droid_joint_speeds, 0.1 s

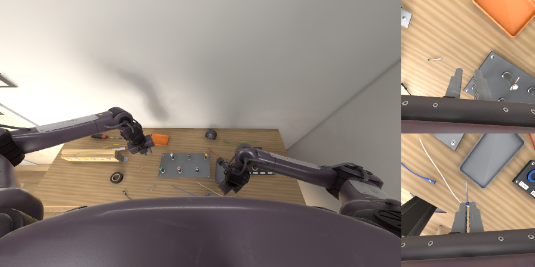R joints 33 43 -75 119 -84 -48 -62, 258 -130 102, 0 0 -100, 62 -78 0, 4. L joints 71 57 -101 96 -64 -13 -27, 428 289 114, -1 0 -100, 43 -90 0, 19. Torso joints 888. Base. Head 0 57. Camera 124 1 785, 54 0 -84, 0 -100 0

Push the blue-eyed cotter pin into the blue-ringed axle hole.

[0.78, -0.89, -0.74, -0.49, -0.01, 0.31, 2.37, 1.00, 0.00, 0.01, 0.00, 0.01, 0.01, -0.01, 0.00, 0.82, 0.002, 0.000, 0.000, 0.00, 0.00, 0.00]
